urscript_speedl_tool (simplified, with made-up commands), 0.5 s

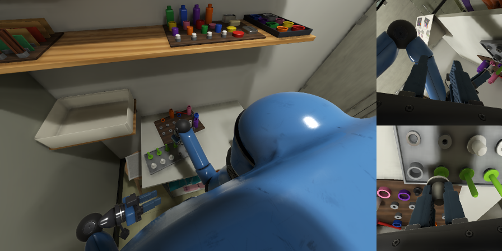R -66 709 418, -18 97 19, -73 0 -68, 18. L -139 617 85, 83 36 43, -56 50 66, 36. Base. Head -38 52. Camera 1638, 0 79 61, 100 0 0

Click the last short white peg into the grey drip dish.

right: speedl(in_tool([0.084, 0.040, 0.097, 0.01, 0.01, 0.05]), a=5)
right: rq_move(255)
left: speedl(in_tool([0.000, 0.000, 0.000, 0.00, 0.00, 0.00]), a=5)
left: rq_move(158)
set_base([0.000, 0.000, 0.000])
set_head([0.00, 0.00])
